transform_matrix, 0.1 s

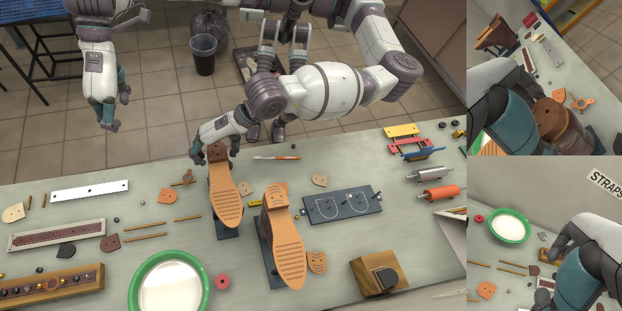R 855 -458 375, 0 0 -100, 100 5 0, 30, tips 24 24 133, 24 93 135, 9 54 92. L 833 -232 204, 11 3 -99, -30 96 -1, 71, tips 21 -12 153, 30 -104 154, 5 -103 154. Base. Camera 1247 -159 909, -51 -3 -86, -12 99 3
right matrix: -0.052 0.999 -0.001 0.855 0.999 0.052 0.002 -0.458 0.002 -0.001 -1.000 0.375; gripper: 0.030; thumb: 0.024 0.024 0.133; index: 0.024 0.093 0.135; middle: 0.009 0.054 0.092
left matrix: -0.948 -0.296 0.113 0.833 -0.295 0.955 0.030 -0.232 -0.117 -0.005 -0.993 0.204; gripper: 0.071; thumb: 0.021 -0.012 0.153; index: 0.030 -0.104 0.154; middle: 0.005 -0.103 0.154
base: 0.000 0.000 0.000

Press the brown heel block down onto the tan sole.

right matrix: -0.052 0.999 0.000 0.854 0.999 0.052 0.002 -0.458 0.002 0.000 -1.000 0.375; gripper: 0.029; thumb: 0.024 0.023 0.133; middle: 0.009 0.054 0.093
left matrix: -0.948 -0.296 0.114 0.832 -0.294 0.955 0.031 -0.232 -0.118 -0.004 -0.993 0.228; index: 0.029 -0.104 0.154; middle: 0.006 -0.104 0.154
